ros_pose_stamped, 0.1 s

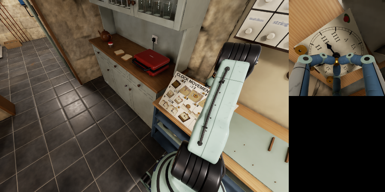R 163 -583 915, 0 1 -100, 93 36 0, 10, tips 0 -13 131, 11 6 132, -11 6 132. Base. Camera 32 160 1529, 51 -42 -75, -64 -77 0
pose: {position: {x: 0.1628, y: -0.5827, z: 0.9152}, orientation: {x: -0.566, y: -0.825, z: -0.005, w: 0.003}}
gripper: {position: 0.0095}
thumb: {thumb_x: 0.0000, thumb_y: -0.0133, thumb_z: 0.1313}
index: {index_x: 0.0108, index_y: 0.0062, index_z: 0.1317}
middle: {middle_x: -0.0109, middle_y: 0.0062, middle_z: 0.1318}
base: {forward: 0.0000, left: 0.0000, turn_left: 0.000}

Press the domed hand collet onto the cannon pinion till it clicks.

pose: {position: {x: 0.1628, y: -0.5827, z: 0.9129}, orientation: {x: -0.566, y: -0.825, z: -0.005, w: 0.003}}
gripper: {position: 0.0000}
thumb: {thumb_x: 0.0000, thumb_y: -0.0056, thumb_z: 0.1264}
index: {index_x: 0.0019, index_y: 0.0001, index_z: 0.1253}
middle: {middle_x: -0.0018, middle_y: -0.0001, middle_z: 0.1252}
base: {forward: -0.0001, left: 0.0000, turn_left: 0.000}
